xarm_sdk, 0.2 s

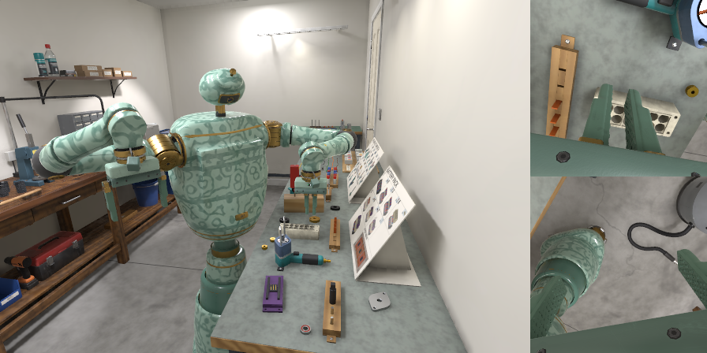R 328 -413 325, 0 0 -100, 0 -100 0, 110. L 361 160 155, 0 -1 -100, -78 -63 0, 14. Base. Camera 1080 -610 613, -75 59 -29, 63 78 -4
right.set_servo_cartesian([328.5, -412.8, 325.2, -179.8, 0.1, 0.0])
right.set_gripper_position(850)
left.set_servo_cartesian([361.1, 160.5, 154.7, 179.8, -0.6, -50.9])
left.set_gripper_position(109)
base.move(0.0, 0.0, 0.0)

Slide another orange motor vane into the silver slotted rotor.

right.set_servo_cartesian([328.5, -412.9, 325.2, -179.8, 0.1, 0.0])
left.set_servo_cartesian([360.7, 176.8, 148.3, 179.7, -0.6, -41.4])
base.move(0.1, 0.0, 0.0)
